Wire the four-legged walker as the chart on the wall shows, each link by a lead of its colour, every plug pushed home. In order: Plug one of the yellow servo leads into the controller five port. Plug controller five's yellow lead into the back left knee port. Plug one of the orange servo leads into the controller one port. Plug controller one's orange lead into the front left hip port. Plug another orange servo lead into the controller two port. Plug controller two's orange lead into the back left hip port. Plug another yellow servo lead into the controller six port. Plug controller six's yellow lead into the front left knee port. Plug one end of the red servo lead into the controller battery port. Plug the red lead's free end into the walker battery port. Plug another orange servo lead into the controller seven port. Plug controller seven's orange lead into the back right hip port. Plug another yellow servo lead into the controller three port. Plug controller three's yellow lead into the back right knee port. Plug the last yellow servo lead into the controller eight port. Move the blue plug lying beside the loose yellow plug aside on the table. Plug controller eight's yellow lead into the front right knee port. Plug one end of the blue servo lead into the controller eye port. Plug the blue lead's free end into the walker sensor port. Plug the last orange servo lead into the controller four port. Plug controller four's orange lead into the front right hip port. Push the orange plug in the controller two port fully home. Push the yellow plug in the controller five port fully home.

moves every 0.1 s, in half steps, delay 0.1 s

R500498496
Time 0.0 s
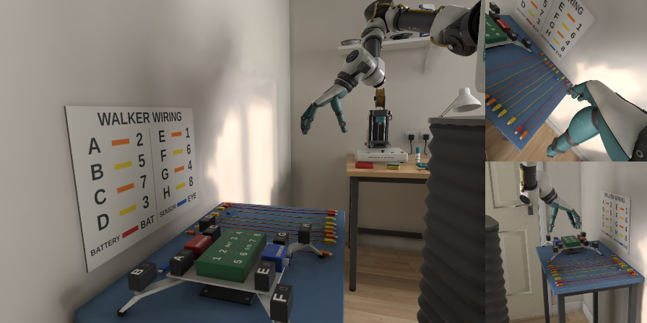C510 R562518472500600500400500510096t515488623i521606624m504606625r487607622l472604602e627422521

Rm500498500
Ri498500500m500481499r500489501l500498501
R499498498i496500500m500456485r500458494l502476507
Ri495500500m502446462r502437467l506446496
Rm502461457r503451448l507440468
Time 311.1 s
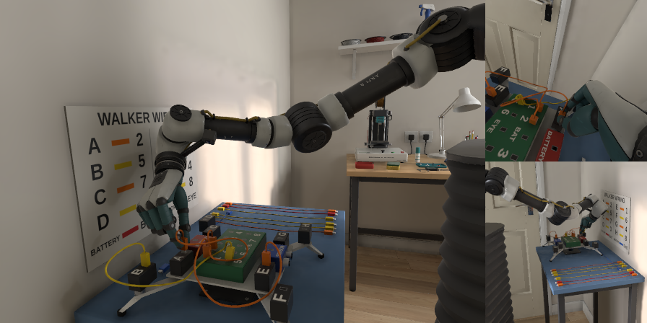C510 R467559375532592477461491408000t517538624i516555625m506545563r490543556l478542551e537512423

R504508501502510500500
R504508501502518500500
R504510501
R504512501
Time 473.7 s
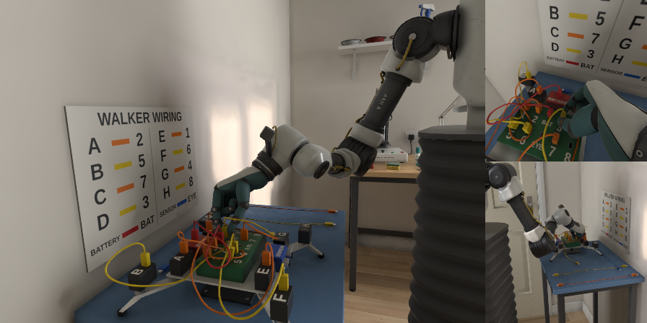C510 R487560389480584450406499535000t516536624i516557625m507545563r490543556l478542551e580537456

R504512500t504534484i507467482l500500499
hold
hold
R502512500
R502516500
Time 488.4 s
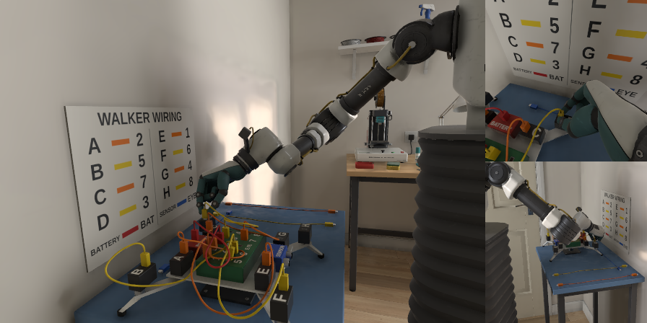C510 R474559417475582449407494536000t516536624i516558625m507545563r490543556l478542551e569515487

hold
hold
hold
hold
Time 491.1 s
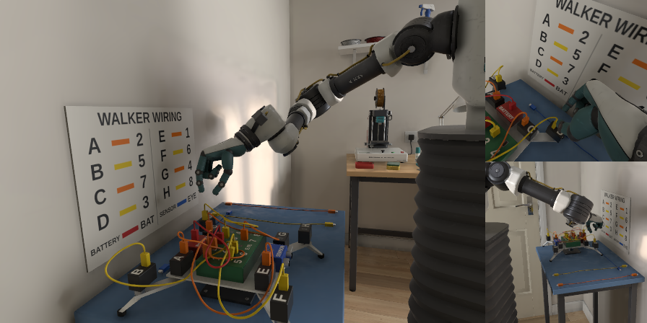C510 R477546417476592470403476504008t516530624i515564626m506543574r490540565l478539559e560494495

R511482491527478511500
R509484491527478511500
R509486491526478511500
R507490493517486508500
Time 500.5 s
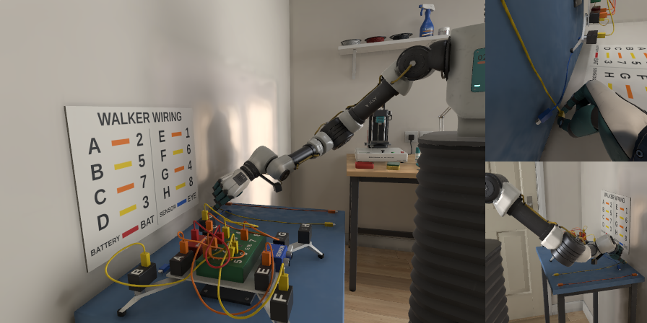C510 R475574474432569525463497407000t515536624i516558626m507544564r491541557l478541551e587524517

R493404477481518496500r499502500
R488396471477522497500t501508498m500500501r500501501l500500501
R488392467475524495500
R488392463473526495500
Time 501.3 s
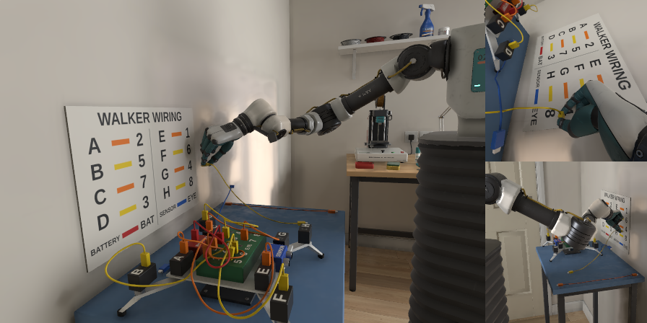C510 R471535461445581521434473430002t515534625i516558626m507545564r490543557l478541552e577510518

R499420446475528493500
R507434439473528491500
R516450432473528491500
R526474428473526491500t501510497
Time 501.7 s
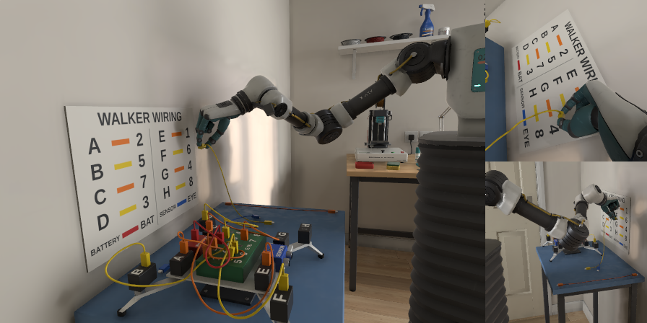C510 R471521450453587515420465450002t515534625i516558626m507545564r490543557l478541552e572516502

R534492429473526491500
R538506433473524491500i501492498
R542512434471524489500
R541514437471524489500t501509497
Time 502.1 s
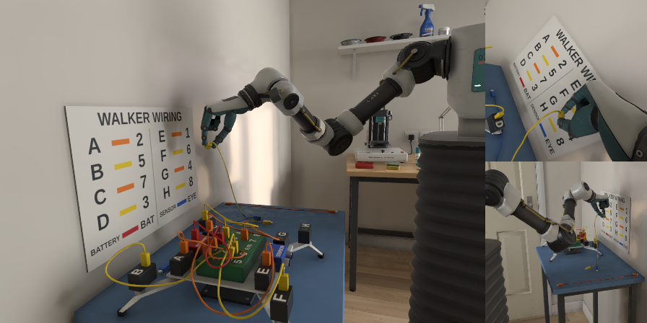C510 R478521435461592505411464472001t515535624i516559626m507545564r490543557l478541552e573524483

R541512437471524489500
R539512437471522489500
R540512435470522487500
R538512435470522487500
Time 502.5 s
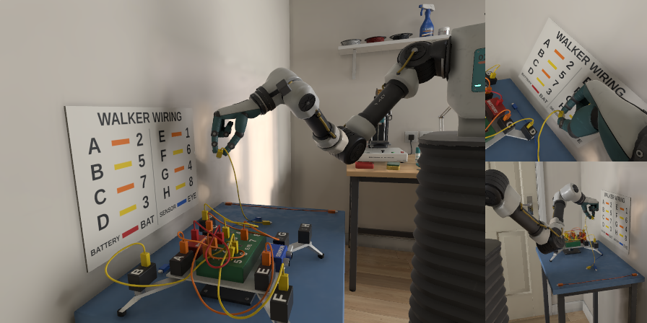C510 R485524422468594491406467495001t515536624i516559626m507545564r490543557l478541552e578529470

R540510433469522490500
R538514433469522492500
R538518431469522490500
R536526427469522490500
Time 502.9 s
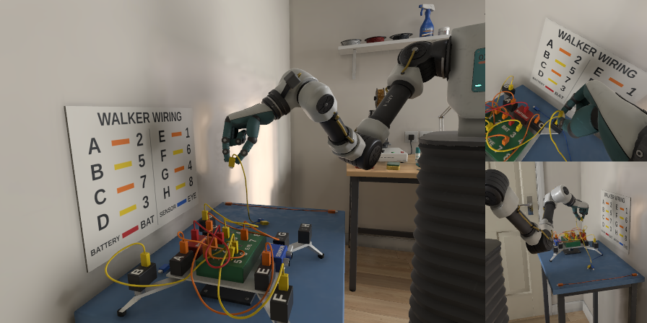C510 R494528406473592473404477519001t515536624i516559627m507545564r490543557l478541552e586532454

R529538426469522492500
R518560431469522492500
R507578445469520492500t501507498
R502586468473518493500
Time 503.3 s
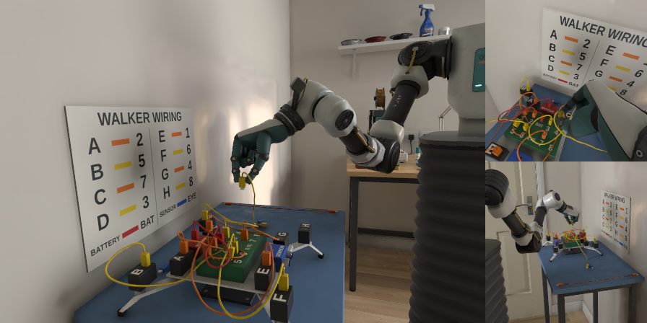C510 R497537393473587460407488535001t515536624i516559627m507545564r490543557l478541552e592534446

R499582488479516494500t501508498i502489497
R500556502t501510497i502488496m500500499r500500499
R502534504496504498500t501508498i501491497
R504512503
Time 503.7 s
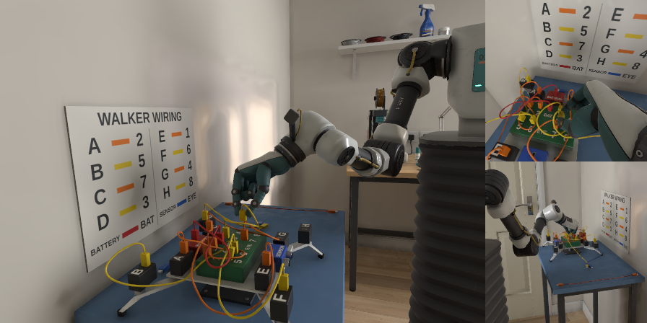C510 R497552390472583452410495544001t515535624i516558626m507545564r490543557l478541552e596537447

Rm500500501
hold
hold
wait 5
R504506503498498500500
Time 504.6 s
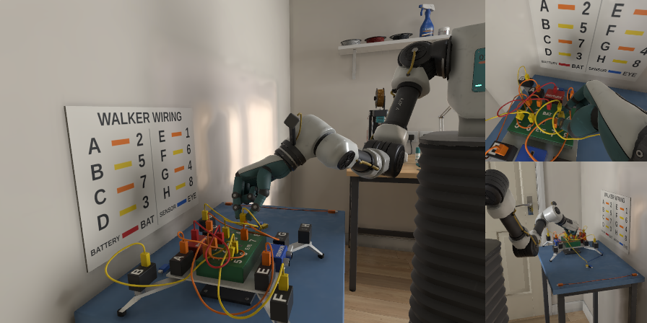C510 R497553390472583452410496544002t515535624i516558626m507545564r490543557l478541552e596537448

R505516505498496500500
R505522507
R507516505
R511508507
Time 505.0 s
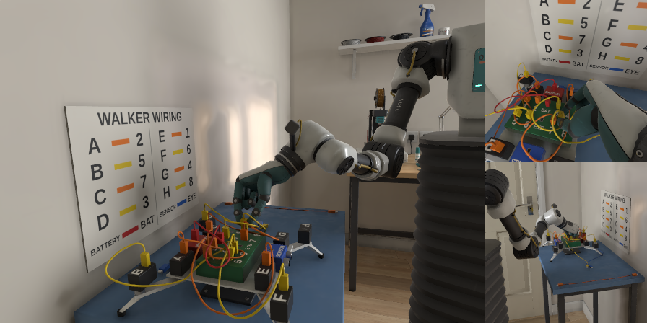C510 R497557391473583450410496543002t515535624i516558626m507545564r490543557l478541552e597538450

R513502508i502490497r500500501
R514498512
R514496514
R512496515
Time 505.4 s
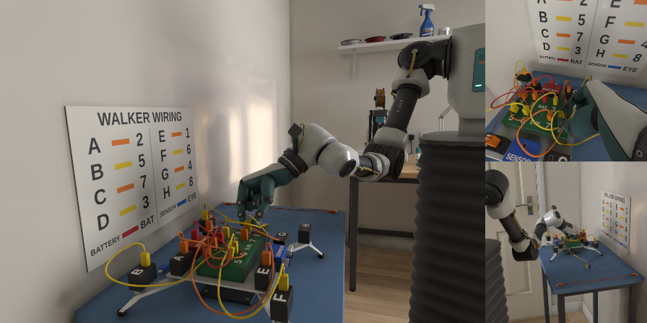C510 R499558393473582450410496543002t515535624i516558626m507545564r490543557l478541552e599540452

R510496513
R502494504
R497494492
R494494487
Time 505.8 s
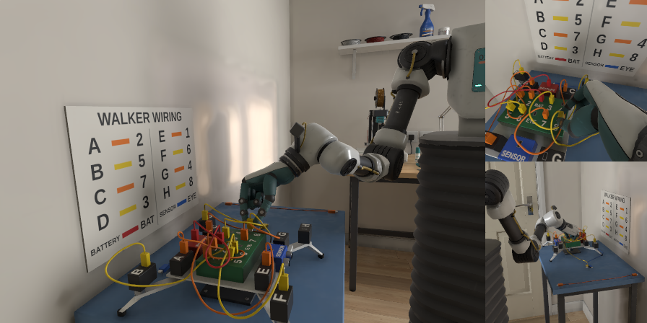C510 R500558395473583450410496543002t515535624i516558626m507545564r490543558l478541552e599541454

R494494487
hold
hold
R504496500
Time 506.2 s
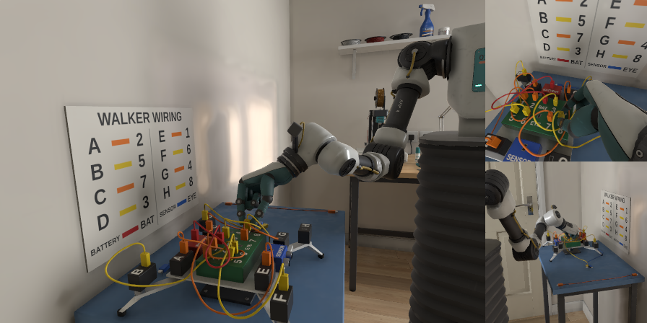C510 R499557392473583450410496543002t515535624i516558626m507545564r490543558l478541552e598540451

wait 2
R502496500
hold
R500498500500502496500
R500500500499504494500
R502502502
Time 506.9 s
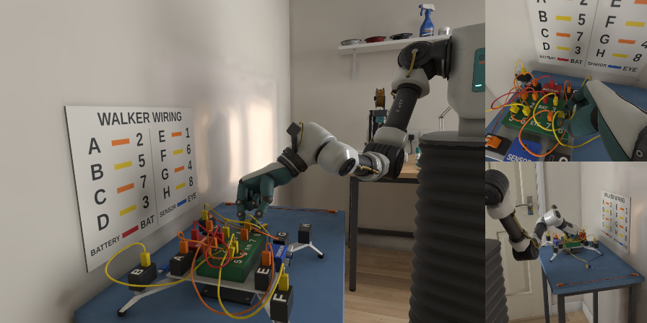C510 R499558392474583450410498543002t515535624i516558626m507545564r490543558l478541552e598539451

R504506502
R504506503
R505504505i501489496
Rt500511497i501488496m500500499r500500499
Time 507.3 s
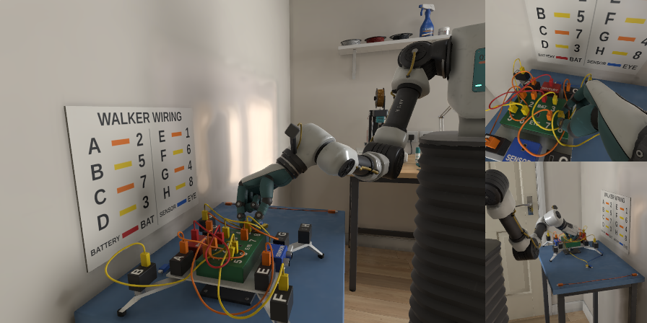C510 R499559393474583450410499544002t516535625i516558626m507545564r490543558l478541552e598539451

Rt500513496i502487495l500500499
Rt501515495i503486495
Rt501516494i503484494m500500499r500500499
Rt501518494i502483494
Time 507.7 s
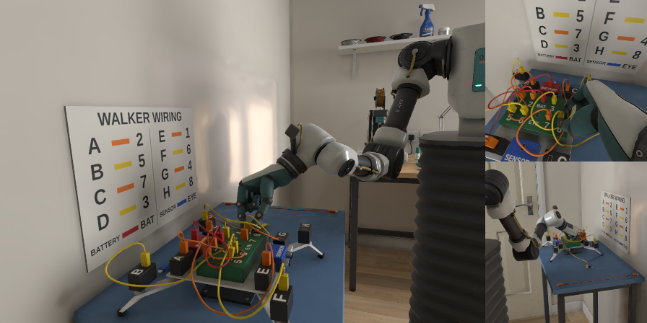C510 R499559393474583450410499544001t515535624i517557626m507545564r490543557l478541551e598539451

Rt502526489i504474488l501500500
Rt503534484i506466482
R502502502500498498500t504535483i507465480
R502502504497496494500
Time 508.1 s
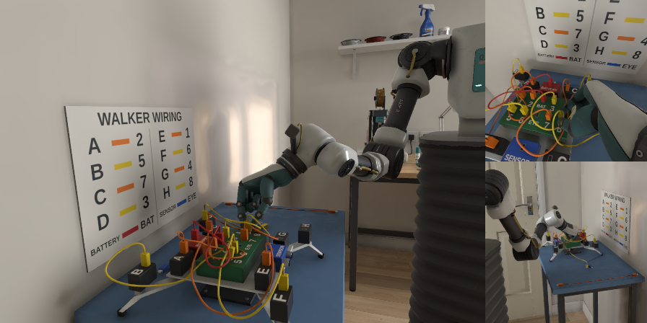C510 R499559393474583450410499544000t515536624i516557626m507545563r490543556l478541551e598539451

R502504504497494494500
hold
R504506502502496498500
hold
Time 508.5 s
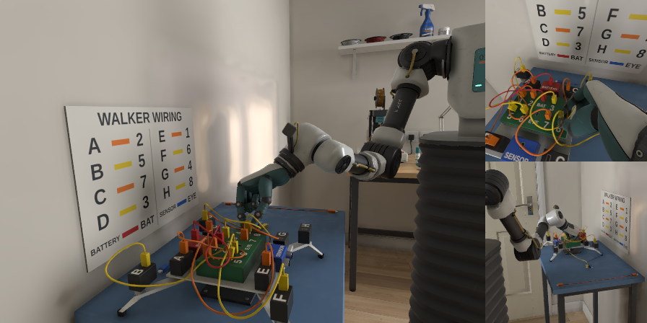C510 R499559393478583448409502541000t515536624i517557626m507545563r490543556l478541551e597539453

hold
R504508500
hold
hold
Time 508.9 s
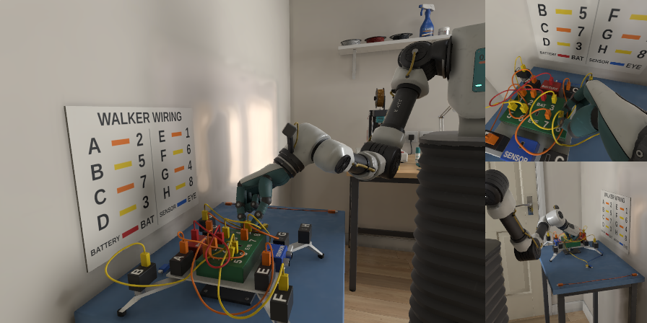C510 R499559393478583448409502541000t515536624i517557626m507545563r490543556l478541551e597539453

R504510500
R504512500
R506514499
R506518499
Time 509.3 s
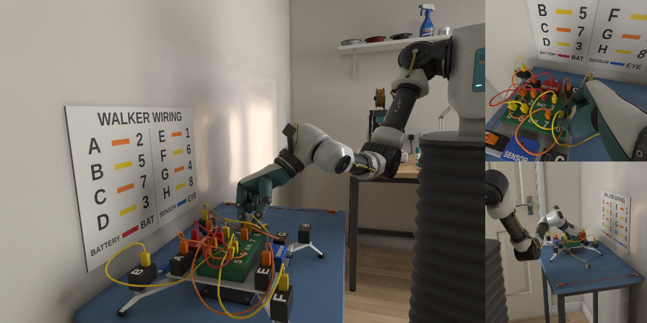C510 R499559393478583448409501541000t515536624i517557626m507545563r490543556l478541551e597539453

hold
hold
hold
R504516500
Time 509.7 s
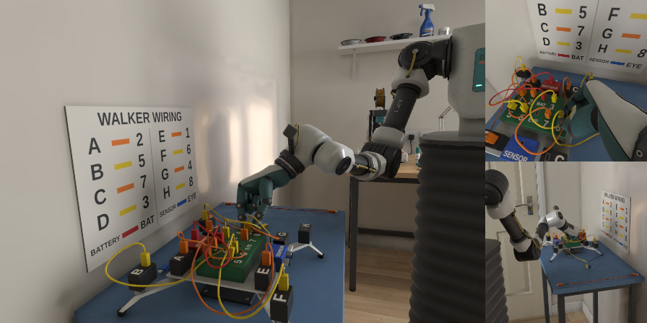C510 R499560393478583448409501541000t515536624i517557626m507545563r490543556l478541551e597539453

R504518500502498498500
R506522501
R506524499
hold
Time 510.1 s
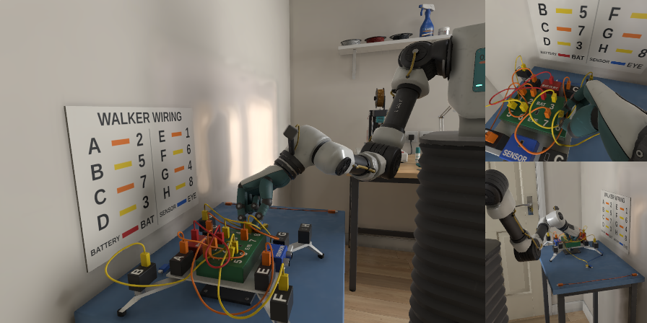C510 R499561394478582448408501540000t516536624i517557626m507545563r490543556l478541551e597540454

hold
hold
R504508500t503532486i506468483m500500501
R502500500t502519493i503481492m500498503r500499502l500499501
R502500500t500503499i500498498m499499506r500498507l501498506
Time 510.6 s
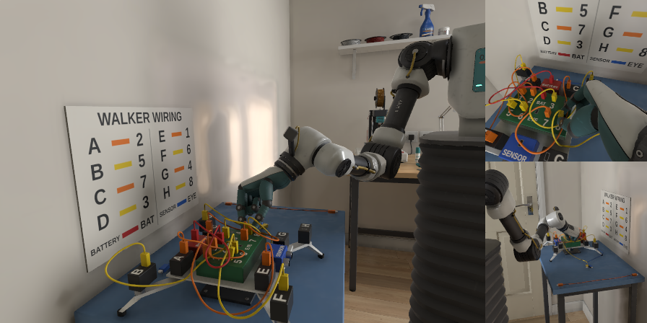C510 R499561393478583448408501540000t516536624i517557626m507545563r490543556l478541551e597540454

R504498502t499498500i499504500m499500509r500498509l501498507
R504488503
R507476511502500500500t499498500i498503500m500500502r500500502l500500503
R516460530510496499500i498501499m500500502r500500501
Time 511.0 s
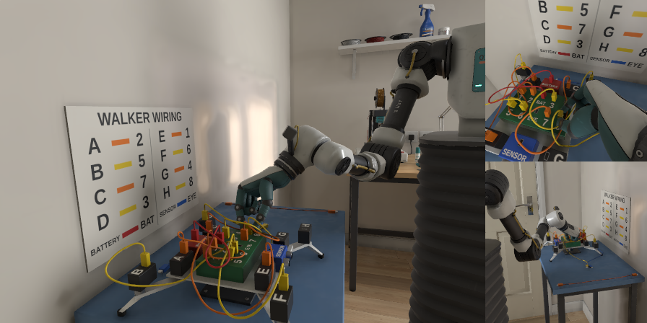C510 R500560394480583449408502540004t515533624i517561626m506544573r490540565l479539558e597540454

R525454553520492496500
R531462571526490495500t500501500
R533480577531488492500t500501500i500500501
R531496577533486492500
